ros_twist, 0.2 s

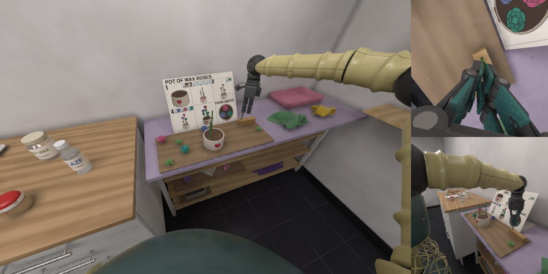R 856 -38 118, -1 0 -100, 99 -14 -1, 5. Camera 132 20 527, 72 18 -67, 25 -97 0

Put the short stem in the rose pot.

twist: {linear: {x: 0.001, y: -0.001, z: 0.182}, angular: {x: 0.00, y: 0.00, z: 0.00}}
gripper: {position: 0.000}
